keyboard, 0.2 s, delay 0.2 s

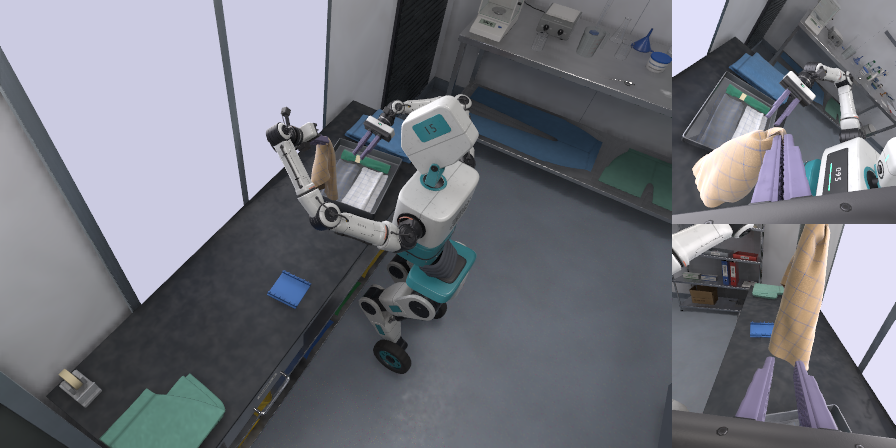R 171 1344 1453, -59 41 -70, -76 0 64, 27. L 21 1142 1299, 58 58 58, 74 -67 -6, 2. Base. Camera 1639, 4 78 62, 100 -6 0

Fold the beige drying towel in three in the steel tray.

L> a1 f3 s1 k4 q5 l5 x2
